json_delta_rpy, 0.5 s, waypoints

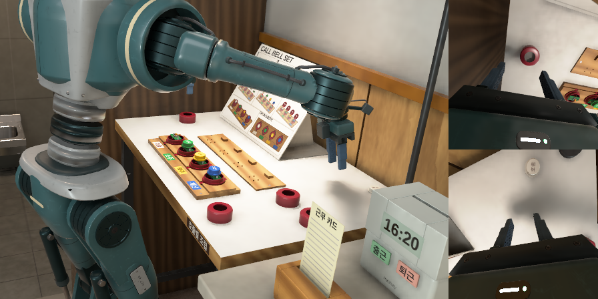R 525 -349 75, 14 -14 -98, -47 -88 6, 42. L 557 299 117, 0 0 -100, -34 -94 0, 72. Base. Camera -568 -976 575, 67 64 -37, 71 -70 7

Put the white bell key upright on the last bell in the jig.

{"right": {"position": {"x": 68.6, "y": -84.6, "z": -25.2}, "rotation": {"roll": 1.4, "pitch": -5.3, "yaw": -16.7}}, "left": {"position": {"x": 0.2, "y": 0.1, "z": 0.1}}, "base": {"forward": -0.1, "left": -0.1, "turn_left": 0.0}}
